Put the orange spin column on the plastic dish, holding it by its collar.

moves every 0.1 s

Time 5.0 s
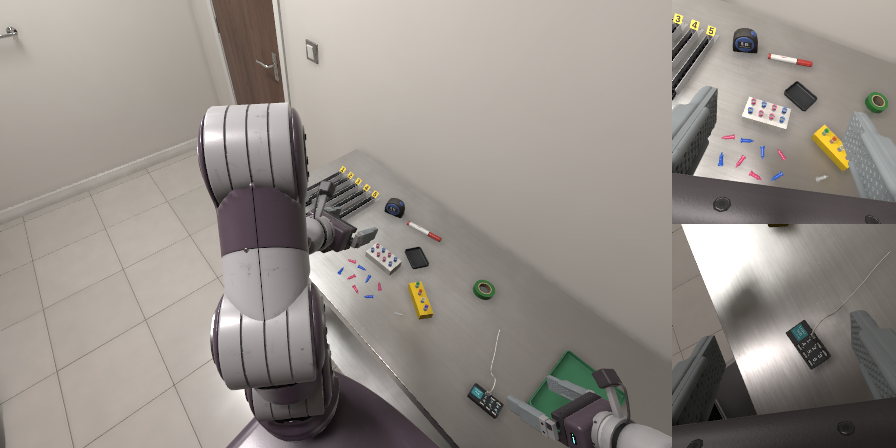C549 R596674292469574560592508537094e604564251 L512639375555552565577498437094e483546309

R499499499 L499499499
L503503499
L509509499500501501500
L516516499499503502500
L523523499499504502500
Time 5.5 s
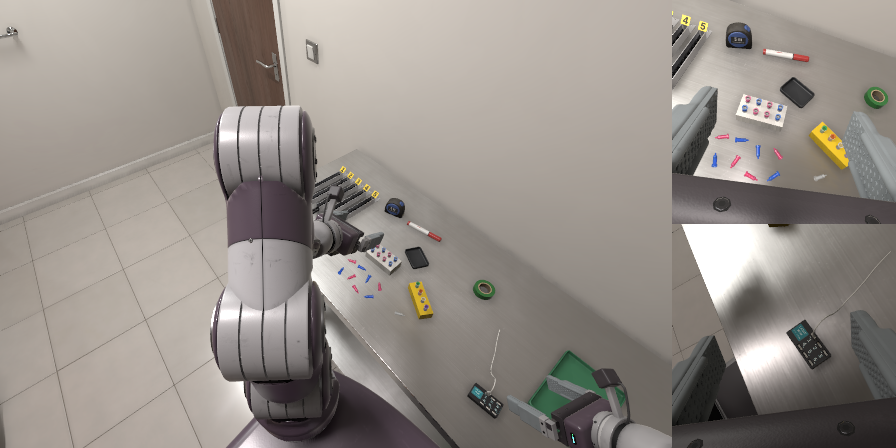C549 R596674292469574560592508537094e604564251 L516642375555554564576499435094e485548313

L529530498498504502500
L533536498498505503500
L535539498498505503500
L535540498498505503500
L534540497498505503500
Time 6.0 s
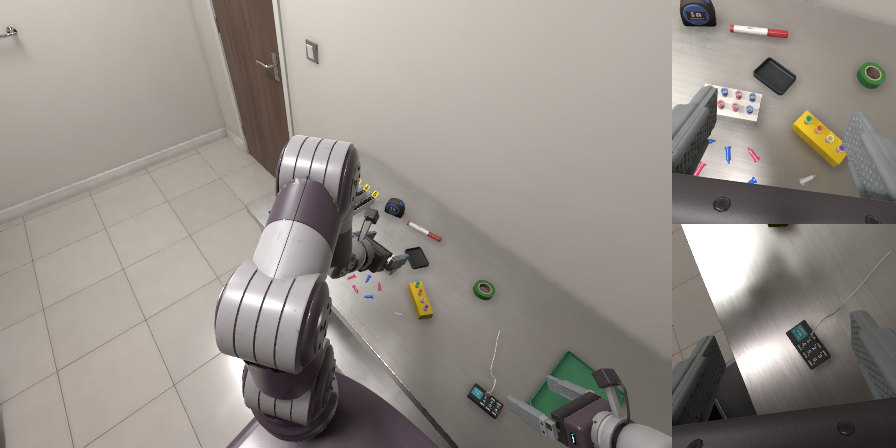C549 R596674292469574560592508537094e604564251 L537665375558559556570500428094e496563323

L533541496498505503500
L532541497498505503500
L532542498498505503500
L531543498498505503500
L530543498498505503500
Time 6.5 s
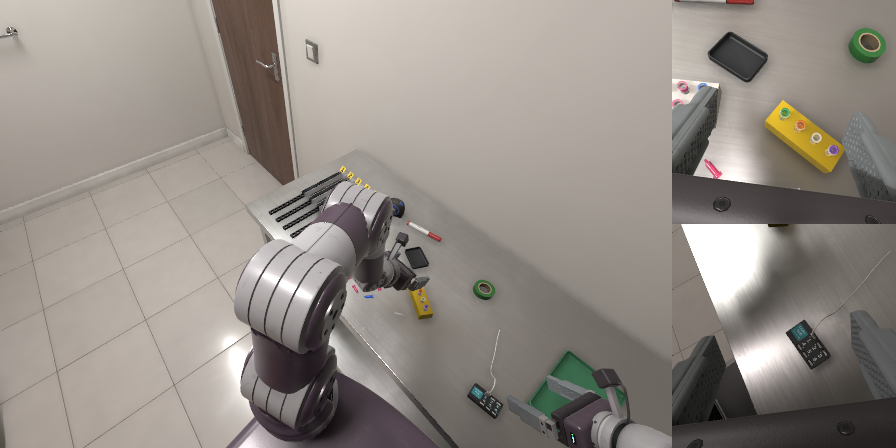C549 R596674292469574560592508537094e604564251 L555688375560564548563500422094e508584326

L526539498498505502500
L522534498498504502500
L517528498499503502500
L512521498499503501500
L508513499
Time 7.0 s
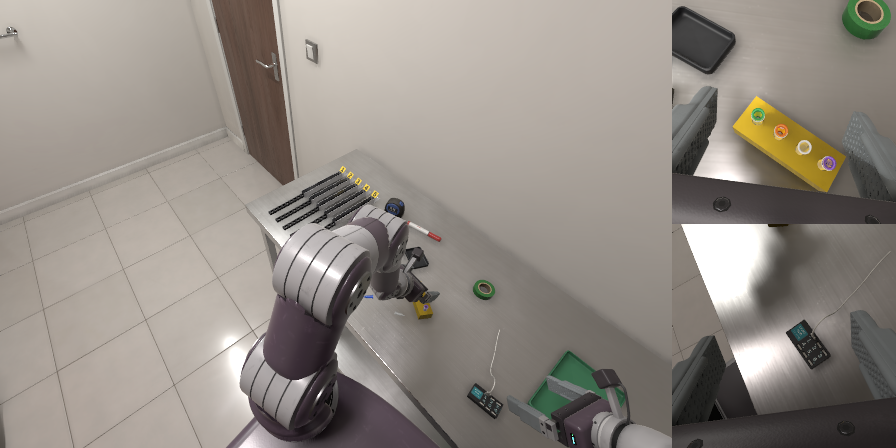C549 R596674292469574560592508537094e604564251 L565705375560568542557500418094e516600330

L504508499500501501500
L502504499
L500501500500500500500
hold
hold
hold
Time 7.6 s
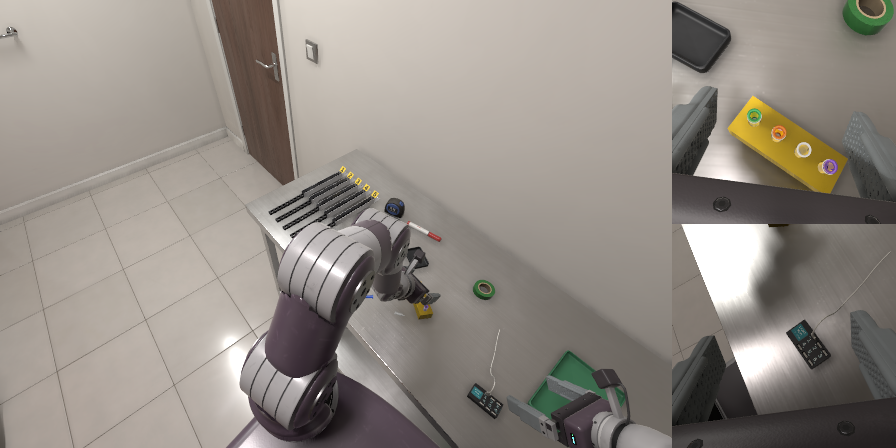C549 R596674292469574560592508537094e604564251 L566706375560568542557500418094e517603330

hold
hold
L499498499
hold
L499498499
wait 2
L501505500500500500460
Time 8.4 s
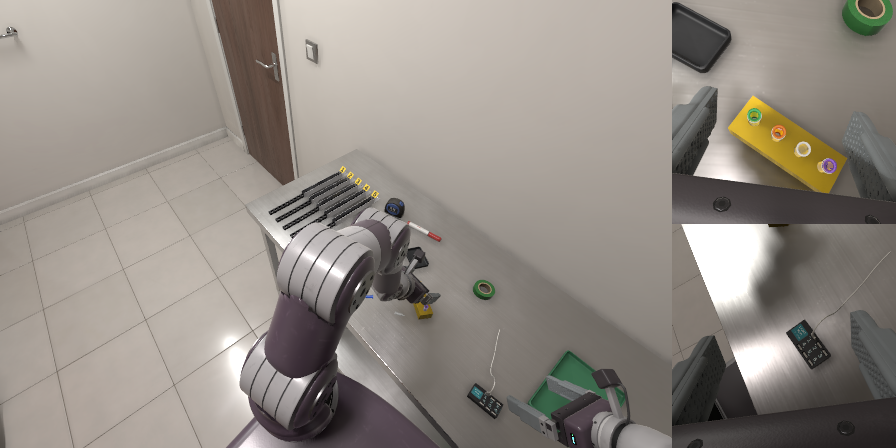C549 R596674292469574560592508537094e604564251 L566706375560568542557500418094e517602330

L503511501500500500460
L502511500500500500460
L500509500500500500463
L499506499
L499503499
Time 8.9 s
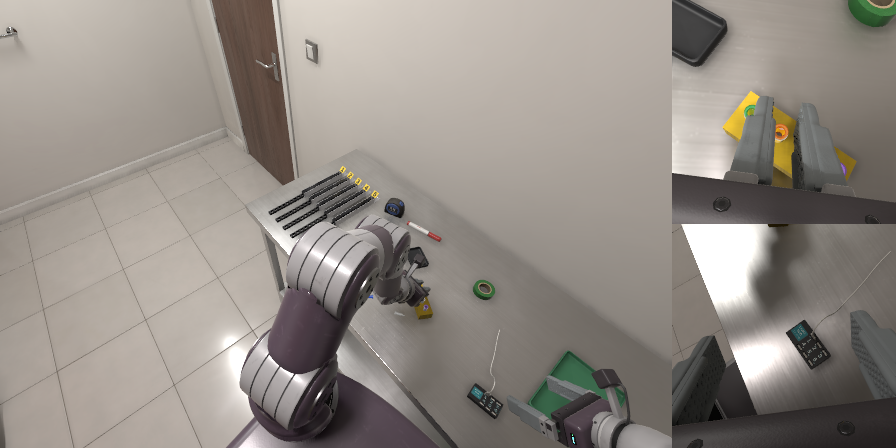C549 R596674292469574560592508537094e604564251 L567712375560568541557500418018e518608331

hold
hold
L499499499500500500497
hold
L499500500500500500497
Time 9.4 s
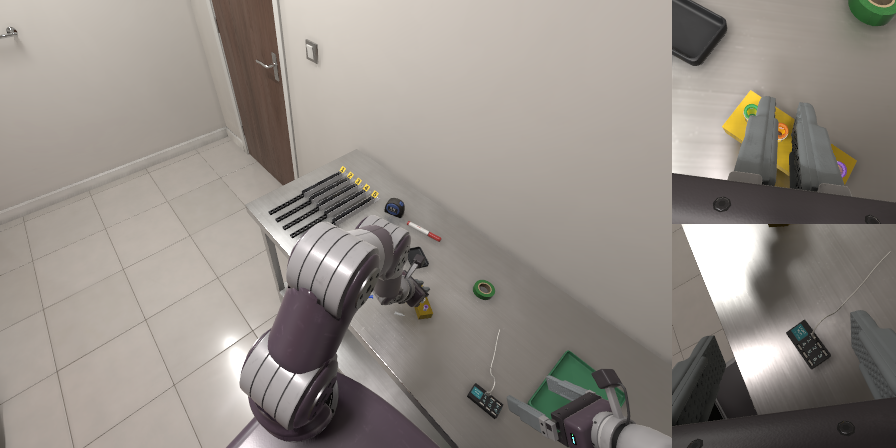C549 R596674292469574560592508537094e604564251 L567712375560568541557500418012e518608331

hold
L500499500500500499497
hold
L499499499500500500500
hold
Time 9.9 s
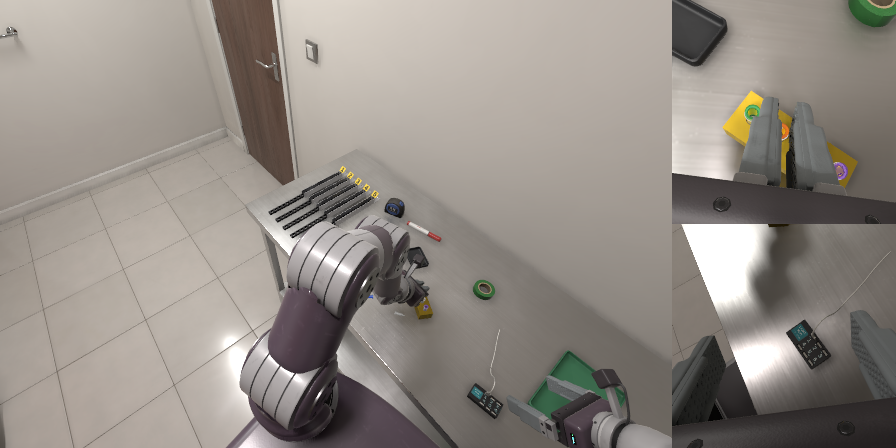C549 R596674292469574560592508537094e604564251 L567712375560568541557500418011e518608332

hold
L500496499
L500492500
L499487500
L499482500
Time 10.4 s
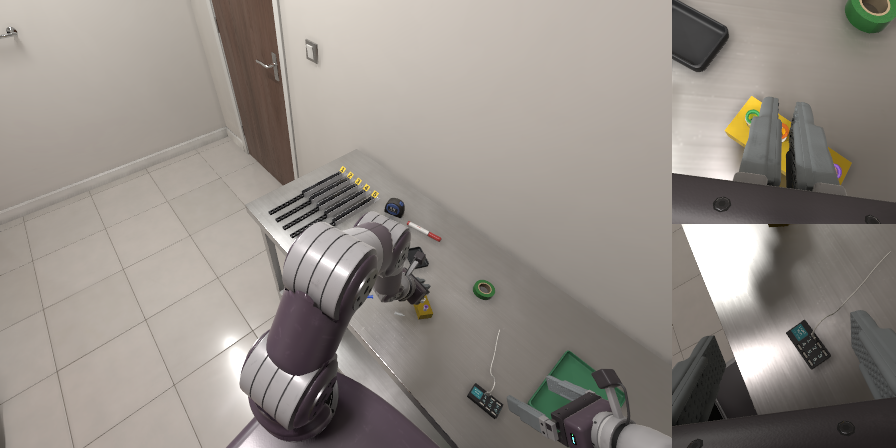C549 R596674292469574560592508537094e604564251 L567709375560568541557500418011e518605331

L500476502
L500473507
L500477520499500501500
L500484534499499501500
L500493544499498502500
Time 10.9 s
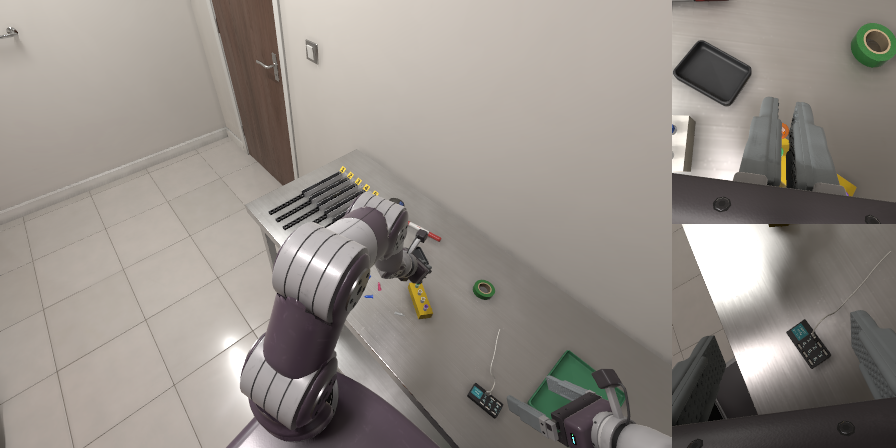C549 R596674292469574560592508537094e604564251 L568697387559569541558500418011e516597334

L500501548499498502500
L499509543499499501500
L498514536499499501500
L499515526
L499514517
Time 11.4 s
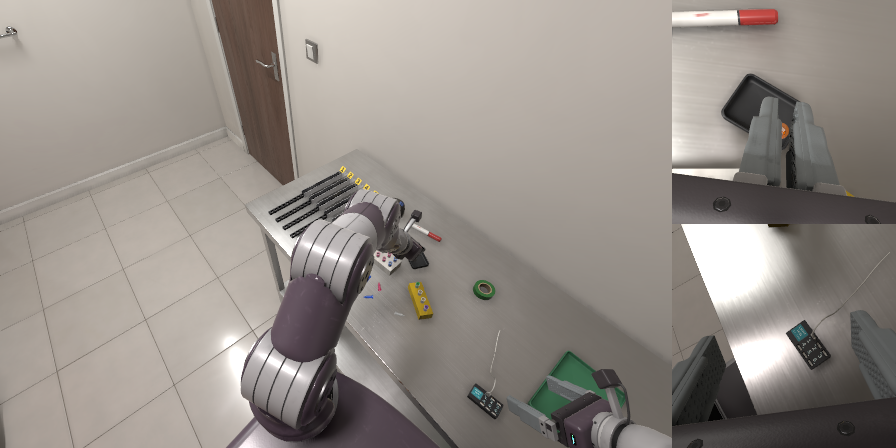C549 R596674292469574560592508537094e604564250 L567703405557572541559500419011e516606345

L499511510
L499508506
L500504502
hold
hold
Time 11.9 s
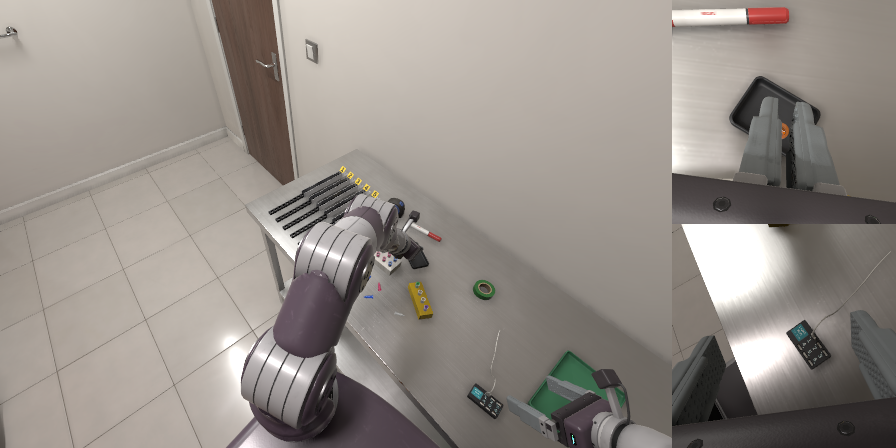C549 R596674292469574560592508537094e604564250 L567707409556571541559500419011e516611348

hold
L499499499
L499500499
L501504500499500502500
L502508502498500503500
L503513503497500504500
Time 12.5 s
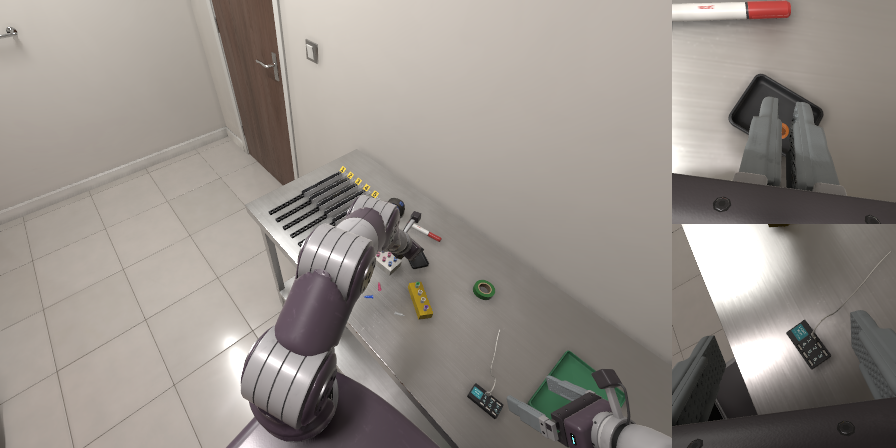C549 R596674292469574560592508537094e604564251 L568710410554574540559500419011e517612349

L503515503497500504500
L503513502497499504500
L503509501498500503500
L505506503499500502500
L507504505
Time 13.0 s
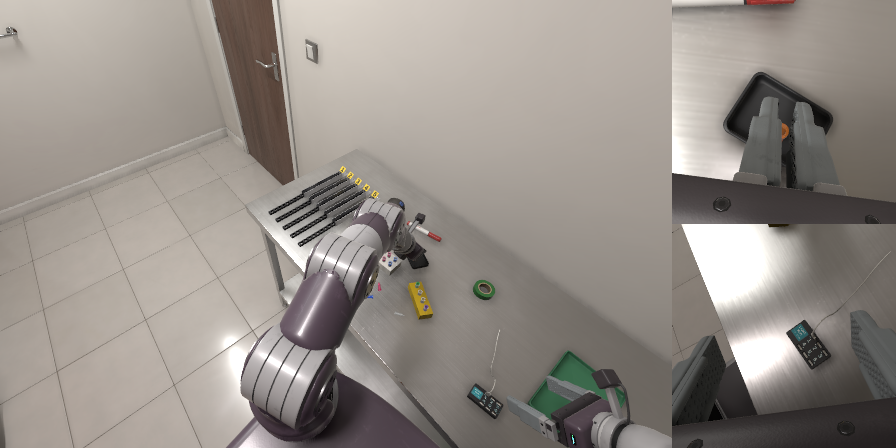C549 R596674292469574560592508537094e604564250 L570715412550578537559500419011e520617351

L507504504
L506504503
L505505503
L504504503
L503504502
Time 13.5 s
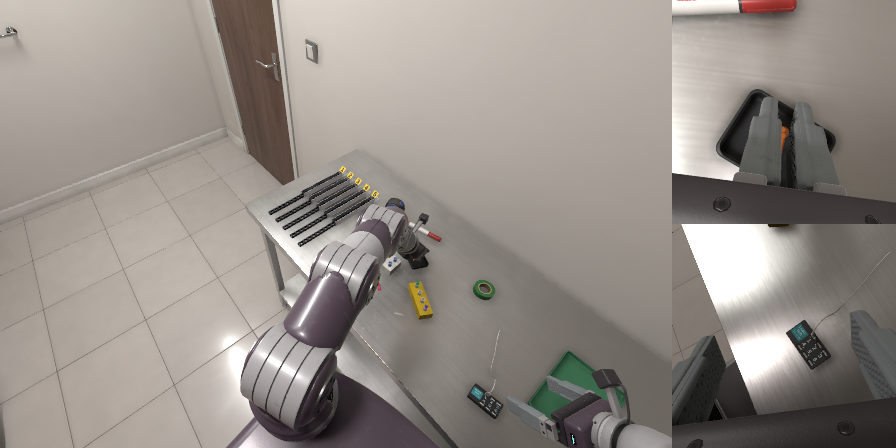C549 R596674292469574560592508537094e604564250 L574718414550579537559500420011e522622352

L503504501
L502503500
L501502500
hold
hold
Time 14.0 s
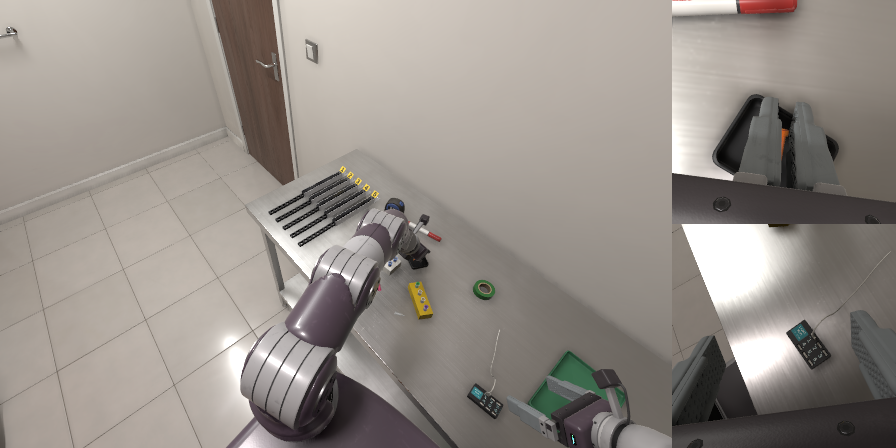C549 R596674292469574560592508537094e604564250 L575720415550578537559500420011e523625352

hold
L499498499500500500515
hold
hold
hold
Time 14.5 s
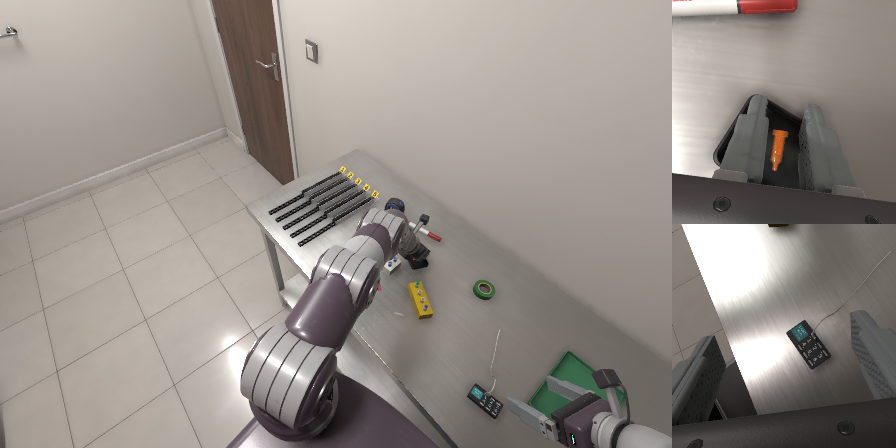C549 R596674292469574560592508537094e604564250 L575720415550579537560500420026e523625352

L499497499
L499492499500500499500
L498485498501500498500
L497477497502500498503
L495469495502500497540
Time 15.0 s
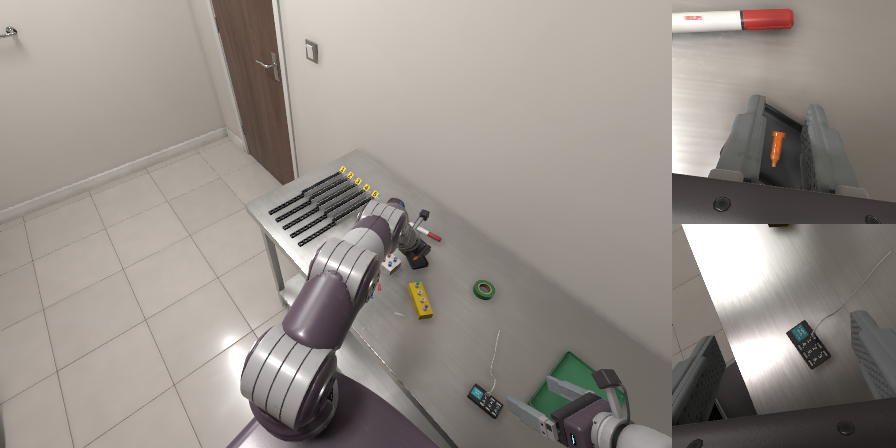C549 R596674292469574560592508537094e604564250 L574713415552576538560500420043e522619352

L492463492503500496500
L489463491503500496535
L486468490503500497500
L488476490502500497500
L491483492501500498500
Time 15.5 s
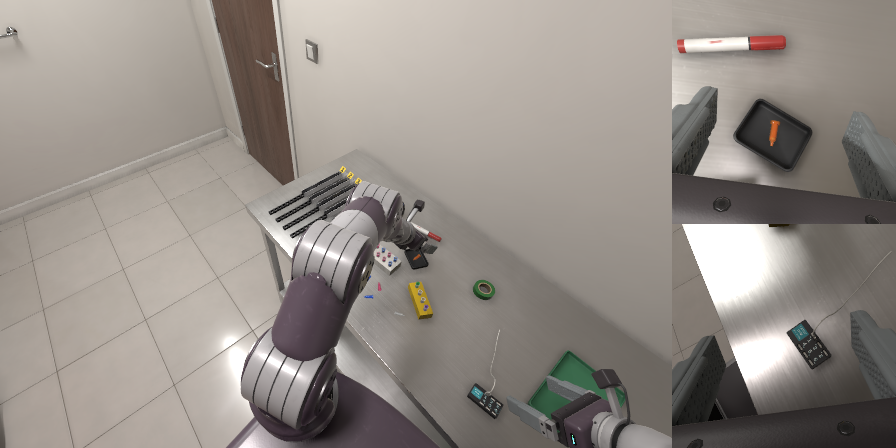C549 R596674292469574560592508537094e604564251 L569697411556571542560500420094e517603348

L494490495500501499500
L497495498
L499498499
hold
hold
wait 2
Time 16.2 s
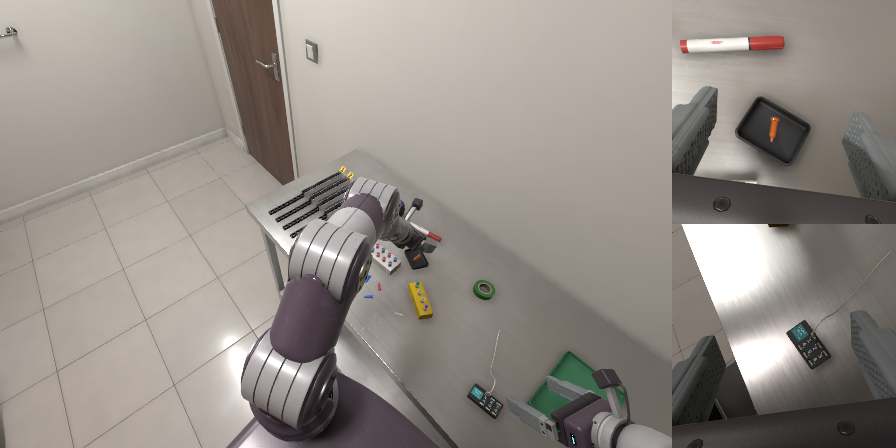C549 R596674292469574560592508537094e604564250 L568695410557571542559500419094e515600347

hold
L500499498
hold
L500498499
hold
hold
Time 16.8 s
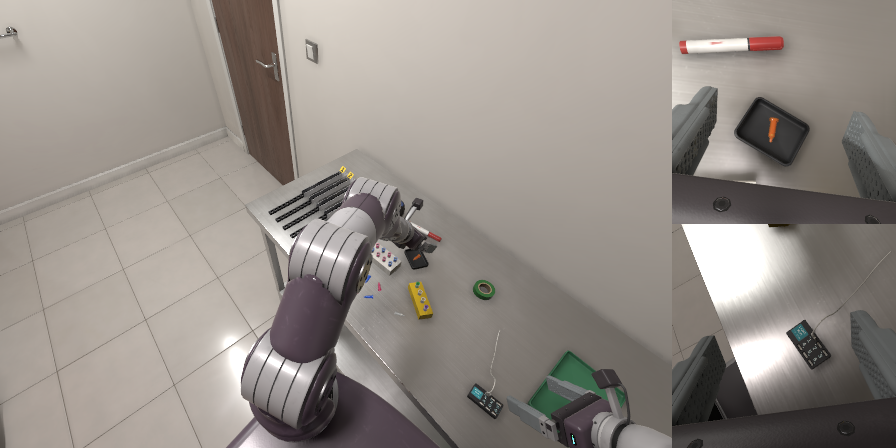C549 R596674292469574560592508537094e604564250 L568695410557571542559500419094e516600347

hold
hold
hold
hold
hold
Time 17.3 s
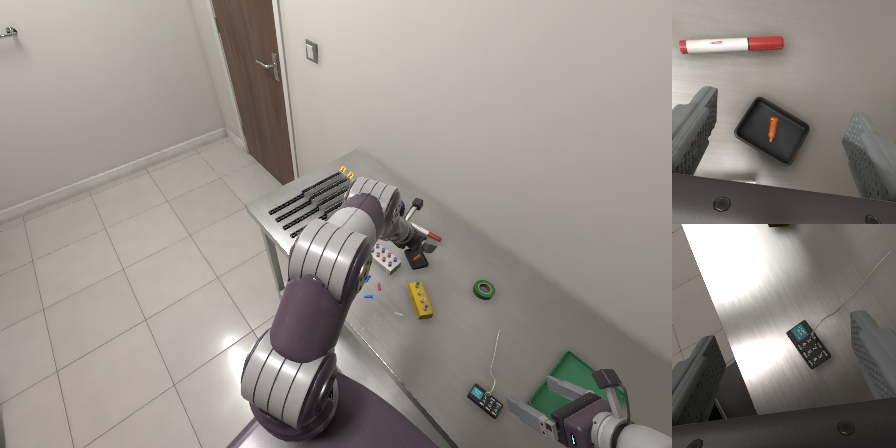C549 R596674292469574560592508537094e604564250 L568695410557571542559500419094e516600347

hold
hold
hold
hold
hold
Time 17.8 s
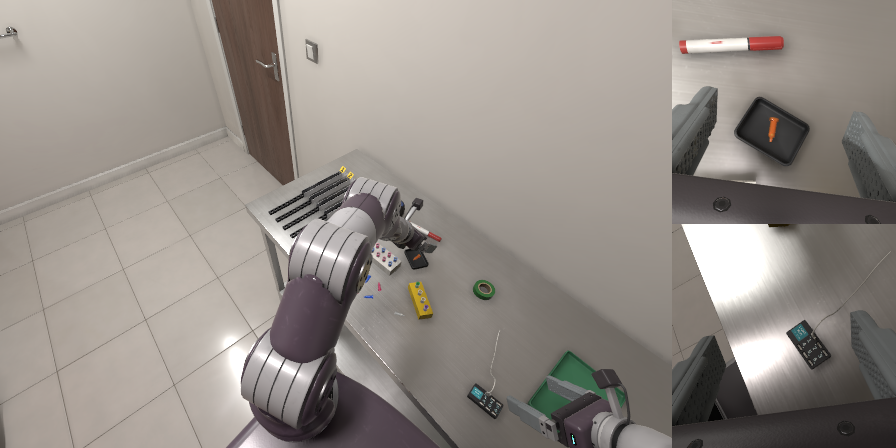C549 R596674292469574560592508537094e604564250 L568695410557571542559500419094e516600347

done
